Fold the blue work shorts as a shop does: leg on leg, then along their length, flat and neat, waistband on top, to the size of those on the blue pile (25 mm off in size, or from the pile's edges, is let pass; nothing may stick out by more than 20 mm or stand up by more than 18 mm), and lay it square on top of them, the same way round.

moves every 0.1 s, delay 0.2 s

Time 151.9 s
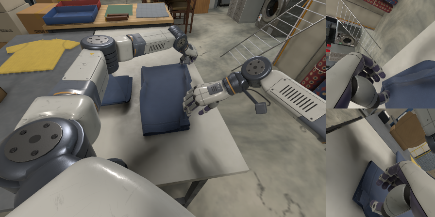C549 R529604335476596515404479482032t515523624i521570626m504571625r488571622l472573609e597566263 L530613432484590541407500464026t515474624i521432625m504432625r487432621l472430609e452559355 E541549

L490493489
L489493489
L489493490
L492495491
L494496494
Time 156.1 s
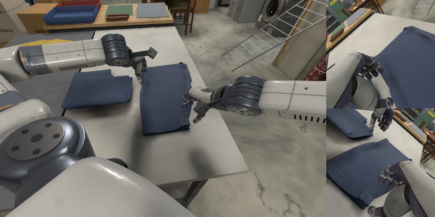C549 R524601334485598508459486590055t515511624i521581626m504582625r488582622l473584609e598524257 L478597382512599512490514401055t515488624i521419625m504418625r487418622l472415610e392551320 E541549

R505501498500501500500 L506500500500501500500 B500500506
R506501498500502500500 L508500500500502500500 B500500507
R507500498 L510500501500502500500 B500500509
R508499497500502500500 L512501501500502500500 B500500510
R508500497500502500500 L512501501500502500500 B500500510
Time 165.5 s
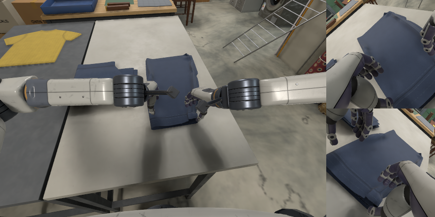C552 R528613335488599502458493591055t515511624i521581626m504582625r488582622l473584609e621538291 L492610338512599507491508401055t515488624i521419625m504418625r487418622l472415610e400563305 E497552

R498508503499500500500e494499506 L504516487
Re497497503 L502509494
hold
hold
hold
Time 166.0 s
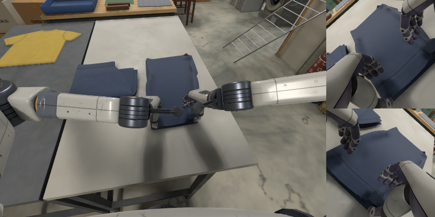C552 R527617336488599500458495591055t515511624i521581626m504582625r488582622l473584609e618539295 L494618331511599505492506401055t515488624i521419625m504418625r487418622l472415610e402568305 E497552

R500503500 L500502500
R499505500 L500504500
R500508500 L500507500
R500509500500500499500 L500508500499501501500
R500510500 L500509500
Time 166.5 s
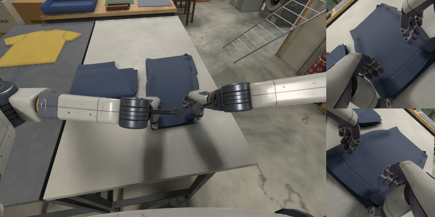C552 R527618336488599500458494591055t515511624i521581626m504582625r488582622l473584609e618540295 L494619331511599505491506401055t515488624i521419625m504418625r487418622l472415610e402569305 E497552

R500511500 L500509500
R500511500 L500509500
R500510499 L501509500
R500508500 L501508499
R500506500 L500506499
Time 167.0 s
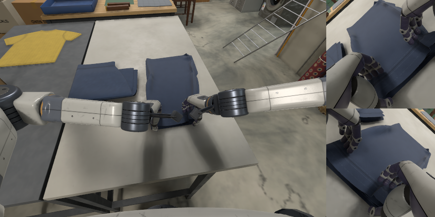C552 R527624336489599500458495591055t515511624i521581626m504582625r488582622l473584609e617543296 L494624331510599504491505401055t515488624i521419625m504418625r487418622l472415610e403571305 E497552

R500504500 L499505500
hold
hold
R500503500t500506500i500495500m500496501r500495500l500494500 L500503500t500494500i500505500m500504501r500505500l500504500
R500504500m500495500 L500504500
Ri500495500r500495500l500495500 Li500505500m500504500r500505500
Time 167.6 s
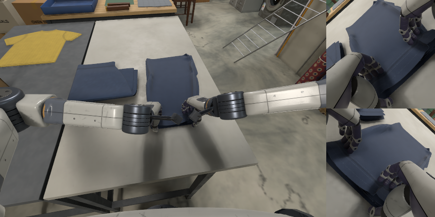C552 R527625337489599501458494591055t515511624i521581626m504581625r488582622l473584609e617545297 L494625331510599505490506401055t515488624i521418625m504418625r487418621l472415610e403573305 E497552

Rt500504500i500494500m500495500r500495500l500495500 Lt500496500i500505500m500505500r500505500l500503500
Rt500504500r500495500l500495500 Lt500496500i500505500r500505500l500503500
Rt500504500i500494500m500496501r500494500l500495500 Li500505500m500504501r500505500l500503500
Rt500505500i500494500m500496501r500494500l500495500 L499504499t500496500i500505500m500504501r500505500l500503500
Rt500505500i500493500m500496501r500494500l500495500 Lt500496500i500505500m500504501r500505500l500503500
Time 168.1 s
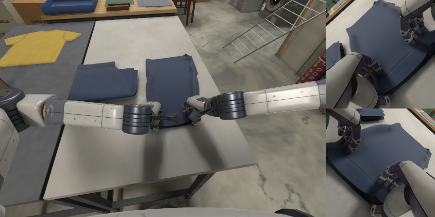C552 R526625337488599501458494591043t515517625i521574626m504576625r488575622l473575609e617545297 L494625331510599505491506401042t515481624i521425625m504423625r488425622l472421610e403573305 E497552

Rt500505500i500493500m500495500r500494500l500495500 Lt500496500i500506500m500505500r500505500l500504500
Rt500505500i500492499m500495500r500494499l500495500 Lt500496500i499506500m499505500r500505500l500504500
Rt500505500i500492499m500495500r500494499l500495500 Lt500496500i499506500r500506500l500504500
Rt500506499i500492499m500495500r500494500l500495500 Lt500496500i500507500m499504501r500506500l500504500
Rt499506499m500496500r500495500l500495500 Lt500495500i500508500m500504501r500506500l500505500
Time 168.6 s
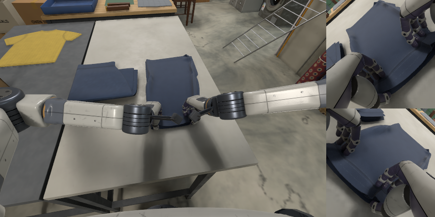C552 R526625337488599502458494590031t515523625i521567626m504571625r488567622l472567609e617545297 L494625331511599505490506401032t515476624i521430626m505428625r487431622l472427610e403573305 E497552

Rt499506500i499493500m499496501r500495500l500495500 Lt500495500i500509499m500504500r500506499l500506500
R502505499i499493499m499496500r500494500l500495500 Lt500495500i500510499m500505500r500506499l500506500
Rt500505500i499492499m500496500r500494500l500495500 Lt499495500i499510499m500505500r500506500l501506500
Rt500506500i500491499m500495500r500494499l500495500 Lt499494500i499504499r500505500l501506500
Rt500506499i500497499r500493499l500495500 Lt499493499m500505500r500505500l500506500
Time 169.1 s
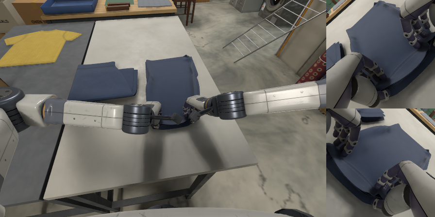C552 R526625337488599502458493590019t515530625i521561627m504565625r487560622l472559609e617545297 L494625331511599505490506401021t516471625i522437627m504432625r487440622l472435610e403573305 E497552

Rt500507499m500496500r500493499l500495500 Lt499492499m500505500r500506500l500506500
Rt500507499m500495500r500494500l501495500 Lt499496499i500505499m500501500r500501500l500503500
Rr500493499l501496500 Lt500490497i500508498m500502499l500500499
Rt499505500m500495500 Lt500484494i499511496m500504498l500500499
Rt499506500m500501500r501498499 Lt500482493i499512496m500505498
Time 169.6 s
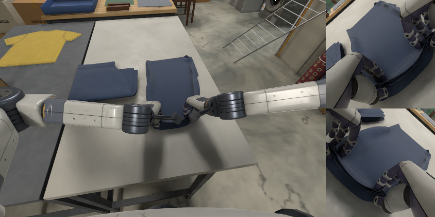C552 R526625337488599502458493590009t516535625i522559626m504560625r487553622l472551609e617545297 L494625331511599505490506401014t516466625i521440626m504435626r487447622l472444610e403573305 E497552

Rt500503500m500499500r501502499l500501500
Rt500508497i499494498m500497499r501501499l500504500
Rt501514494i499490497m500494498r501499499
Rt501519492i499487496m500492498r501497499 Lt501489496
Rm500493498
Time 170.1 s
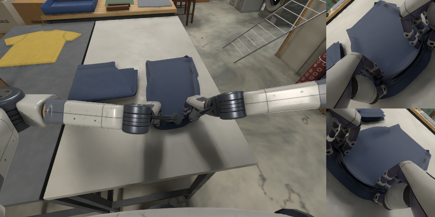C552 R526625337488599501458494590006t516538625i521559626m504560626r487553622l473550609e617545297 L494625331511599505490506401004t516459622i521443626m504437624r487445622l472443609e403573305 E497552

Rr500498499
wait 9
R503501499500501500500 L499500499500500500500
R503496498502501501500 L499495498502500500500
R502488498503500501500 L499488498504499500500e499492502
R502481498504500502500 L499481498505499500500m500502500
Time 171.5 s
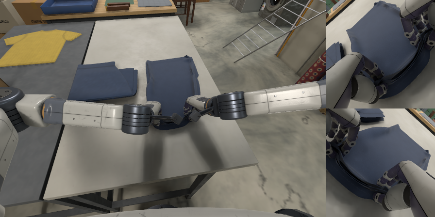C552 R526625336488599502458493591003t516540624i521558626m504558625r488552622l473553609e617545297 L494625330511599505490506401003t516459623i521443626m504438624r487445622l472443609e403573304 E497552

R502477498504500502500e507491490 L499477498504500500500t501489496
R501478498503500501500e506489492 L499477498504500500500
R501478499503500501500e505489492 L499478499504500500500r500501500
R501478499503500501500 L500478499503500500500t500489496i499511496m500502499
R501478498502500501500 L500477499
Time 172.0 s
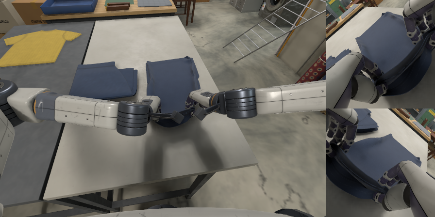C552 R527614336485598509458486590002t516540624i521558626m504557625r488551621l473553609e621542292 L494614330511598514491515401002t516458623i521443626m504439624r487445622l472443609e402568305 E497552

R501477499 L500478498
R500477499 L499478499l500501500
R500477499 L499478499t501488495
R501477499 L499478499i499512496e500484502
R501477500e501485493 L500477499501500500500
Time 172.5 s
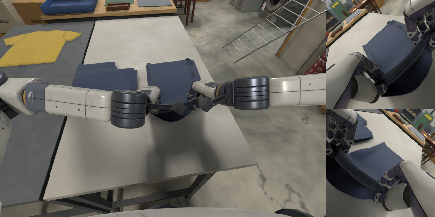C552 R527604335483598511458483589002t516540624i521558626m504557625r488551621l473553609e623537288 L494604329512598515491516402002t516458623i521443626m504439624r487446622l472444609e403563306 E497552

R501478499e499485494 L500478499
R501478499 L500478499
R501477499 L499478499
R501477500 L499478499
R501477500 L499477499
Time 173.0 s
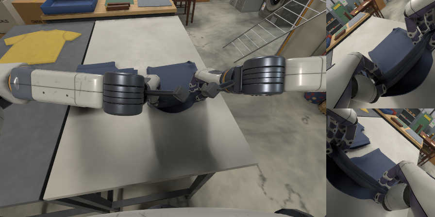C552 R527591334483598511458483589002t516540624i521558626m504557625r488551621l473553609e624530285 L494590329512598516491517402002t516458623i521443626m504439624r487446622l472444609e403555307 E497552

R501477499 L499478499
R501477499 L499477500
R501477500 L500478500
R501477500e499488493 L499478499e500484499
R501477500 L499478499
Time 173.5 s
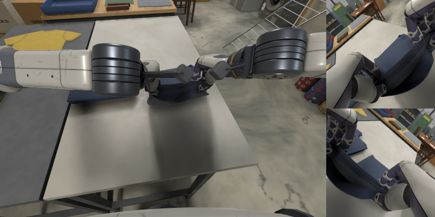C552 R527579334483598511458483589002t516540624i521558626m504557625r488551621l473553609e624526281 L494578328512598516491517402002t516458623i521443626m504439624r487446622l472444609e404549308 E497552

R501481499 L499481500
R501487500 L499487500
R501493501 L499494500
hold
hold
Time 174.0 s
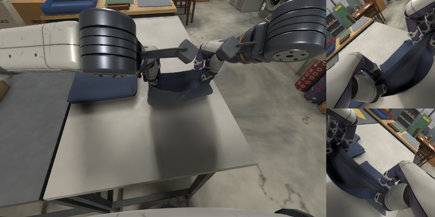C552 R527570334483598511458483589002t516540624i522558626m504557625r488551621l473553609e624521279 L494569328512598516491517402002t516458623i521443626m504439624r487446622l472444609e404542308 E497552

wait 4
R500500506 L499500505499500500500
R500500512 L498501510
R499502518499500499500 L497503516499499500500
R498503523498499499500 L497504521498499500500
R497504525498499499500 L496504523498499500500
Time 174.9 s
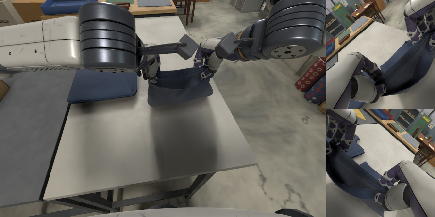C552 R527569336483598511458483589002t516540624i522558626m504557625r488551621l473553609e623521280 L494569330512598515491516402002t516458623i521443626m504439624r487446622l472444609e404542307 E497552

R497504525e489495512 L496505523499499500500
R497504525499500499500 L496506523499498500500
R497504525499499499500 L496506523498498500500
R497505525499499499500 L496506523
R497506526499499499500 L496507523499499500500e497502499
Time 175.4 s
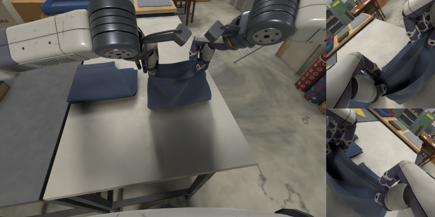C552 R525571348485599508457486589002t516540624i522558626m504557625r488551621l473553609e618519286 L492571341511599513493513401002t516458623i521443626m504439624r487446622l472444609e403545307 E497552

R497507525499499499500 L495507523499499500500
R497507524499500499500 L495507524498499500500
R497507524499500499500 L495508524498499500500
R497507525499500500500 L495509523
R497508525499500500500e486502513 L495509523499499501500
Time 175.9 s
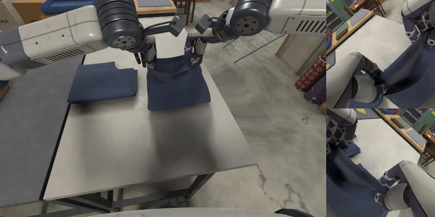C552 R523575361486599505455490589002t516540624i522558626m504557625r488551621l473553609e612520294 L491574353511599509494510401002t516458623i521443626m504439624r487446622l472444609e403547307 E497552

R496509524499499499500 L494510524
R496509523499499499500 L493510524499499500500
R496510523499500499500 L493511523498499500500
R496511523499500499500 L494511522
R496511523499500499500 L494512522499499500500
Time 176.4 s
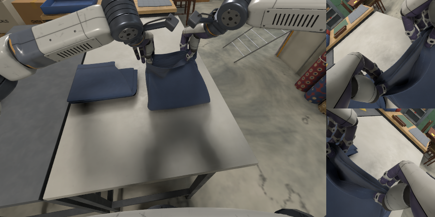C552 R521578372487599502454492589002t516540624i522558626m504557625r488551621l473553609e604522301 L489578364511599507495508400002t516458623i521443626m504439624r487446622l472444609e405550308 E497552

R496511523499500499500 L494513523499498500500e505503503
R496512522499500499500 L494513522499498500500
R497514521499500499500 L494513522499499500500
R497514521499500499500e484510512 L494515521498500500500
R497514521499500499500e483510512 L494516521
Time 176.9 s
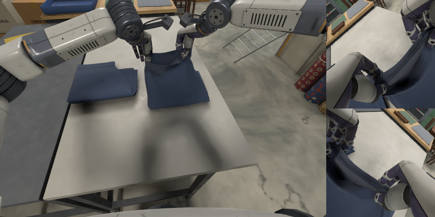C552 R518585384489599499454496589002t516540624i521558626m504557625r488550621l473553609e596527309 L486585376511599504497504400002t516458623i521443626m504439624r487446622l472444609e408552310 E497552

R497516521499500499500e482511512 L494517520499499501500
R497517520499500499500 L495517519499499501500
R498517519499500499500 L495518519498500500500
R498518518499500499500 L495519518498500500500
R497518518499500499500 L494519517
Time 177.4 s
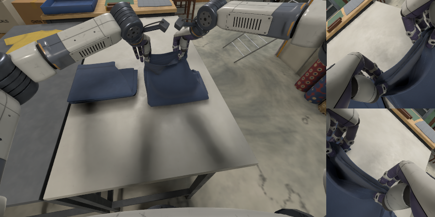C552 R516593395490599496453499589002t516540624i522558626m504557625r488550621l473553609e588533315 L484593387510599501498501400002t516458623i521443626m504439624r487446622l472444609e412556311 E497552

R497518518499500499500 L494519517499499501500
R498519517498500498500 L495520517498500501500
R499521516 L495521516498500500500
R498521515 L495522515498500500500
R498522514500501499500 L495522514
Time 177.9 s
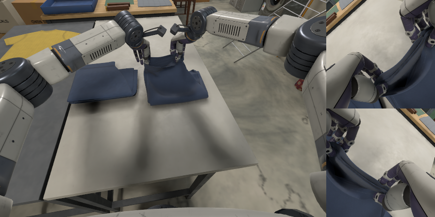C552 R514602403492599492453503588002t516540624i522558626m504557625r488550621l473553609e578542320 L482602395510599497497497400002t516458623i521443626m504439624r487446622l472444609e418560313 E497552

R499521513499501499500 L495521513499499501500
R499518510 L495519509499499501500
R500514506 L497515505499500500500
R501508503 L497508502499500500500e502499501
L498503501e501496501
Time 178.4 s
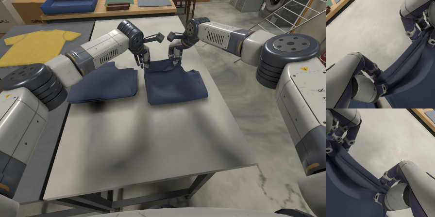C552 R513612410493599490454505588002t516540624i522558626m504557625r488550621l473553609e567551322 L480613402510599493498493400002t516458623i521443626m504439624r487446622l472444609e424564314 E497552

Le500499500
R502500500500500499500
hold
hold
R502501501
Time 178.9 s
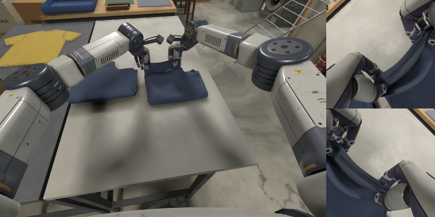C552 R512614410493599491454505589002t516540624i521558626m504557625r488550621l473553609e566553323 L480614402511599492498492400002t516458623i521443626m504439624r487446622l472444609e425564315 E497552

hold
R501502503 L497503502
R500504505501500500500 L496505504501500501500
R499506507 L495506505
R499507509502500500500 L495508505501499501500
R499507509502500501500 L495509506
